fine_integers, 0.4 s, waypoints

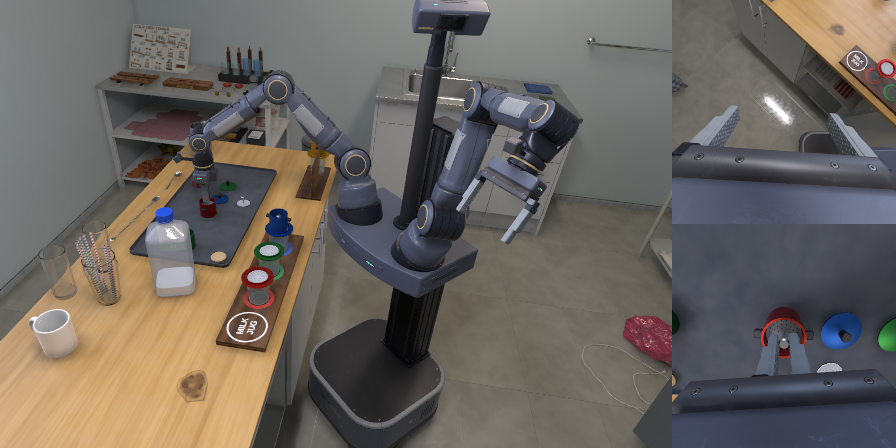R 456 -510 75, 0 0 -100, -62 -79 0, 12. L 274 457 470, 56 -4 -83, -8 -100 0, 110. Base. Camera 1010 888 992, -52 -63 -57, -80 60 6
45621,-51007,7507,-29701,10225,36,1232,27377,45720,46997,29834,-1231,9113,11000,0,0,0

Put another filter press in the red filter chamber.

45657,-51041,5385,-29701,10226,48,2732,27398,45709,46994,29838,-1234,9120,11000,0,-3,-1
